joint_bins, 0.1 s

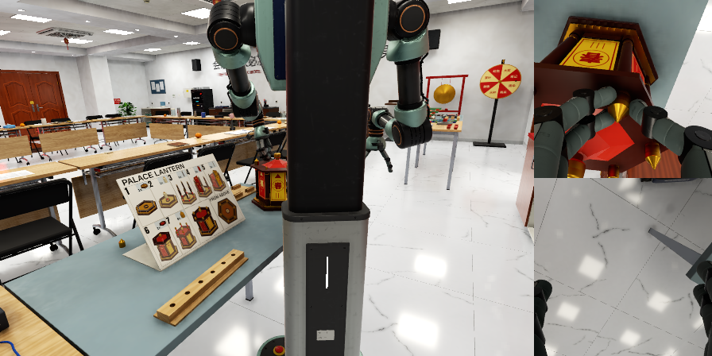R joints 6 15 94 15 -100 -89, 453 -320 908, 0 0 -100, 0 100 0, 126, tips 0 -75 146, 12 74 147, -12 74 147. L joints 44 -4 46 11 -100 154, 587 141 954, -19 -24 -95, 86 -51 -5, 10, tips 0 13 144, 12 -14 146, -12 -14 147. Torso joints 872. Base. Camera -810 134 1249, 96 1 -28, 0 -100 -3

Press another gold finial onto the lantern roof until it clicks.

128 128 128 128 128 128 255 128 128 128 128 128 128 128 128 128 128 128 128 128 128 128 29 128 129 128 128 127 128 128 127 128 128 128 128 128
